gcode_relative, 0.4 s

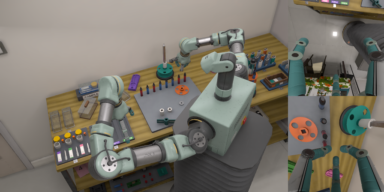R 491 -473 140, 24 -16 -96, 43 -86 25, 26, tips 0 -21 147, 18 10 147, -19 11 146. L 337 302 464, 0 0 -100, 0 -100 0, 142, tips 0 82 147, 71 -41 147, -71 -41 147. Base. Camera -240 797 1429, 45 -52 -73, -81 -58 -8

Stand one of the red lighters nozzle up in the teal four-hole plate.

T1 G91 G1 X-16.4 Y-3.6 Z-6.5 A0.0 B2.9 C0.9 S26.4
T2 G91 G1 X-0.1 Y-0.3 Z0.1
